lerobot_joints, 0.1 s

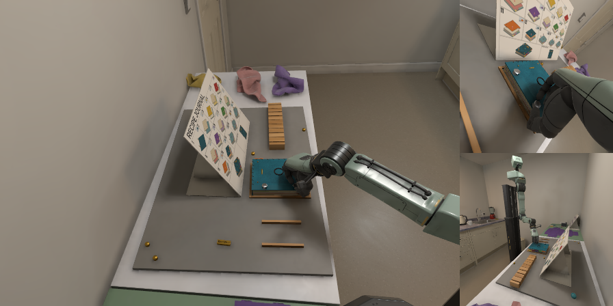R joints 39 -6 100 -14 -57 22, 428 -308 45, 2 -3 -100, 54 -84 3, 11, tips 22 35 129, 23 78 130, 8 52 90, -13 49 79. Torso joints 831. Base. Camera 499 372 817, 15 -73 -67, -99 -12 -8
{"j1.pos": 38.7, "j2.pos": -6.3, "j3.pos": 99.8, "j4.pos": -13.6, "j5.pos": -56.9, "j6.pos": 22.1, "grip.pos": 9, "thumb_x.pos": 22.4, "thumb_y.pos": 35.4, "thumb_z.pos": 128.6, "index_x.pos": 23.4, "index_y.pos": 77.9, "index_z.pos": 130.1, "middle_x.pos": 8.1, "middle_y.pos": 52.4, "middle_z.pos": 89.6, "ring_x.pos": -13.2, "ring_y.pos": 48.6, "ring_z.pos": 79.5, "t1.pos": 831.1, "forward.pos": 0.0, "left.pos": 0.0, "turn_left.pos": 0.0}

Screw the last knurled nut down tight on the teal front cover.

{"j1.pos": 38.6, "j2.pos": -6.4, "j3.pos": 99.9, "j4.pos": -13.8, "j5.pos": -57.0, "j6.pos": 22.4, "grip.pos": 5, "thumb_x.pos": 22.3, "thumb_y.pos": 38.8, "thumb_z.pos": 128.6, "index_x.pos": 23.4, "index_y.pos": 74.3, "index_z.pos": 130.1, "middle_x.pos": 8.1, "middle_y.pos": 52.5, "middle_z.pos": 89.8, "ring_x.pos": -13.2, "ring_y.pos": 48.9, "ring_z.pos": 79.3, "t1.pos": 831.1, "forward.pos": 0.0, "left.pos": 0.0, "turn_left.pos": 0.0}
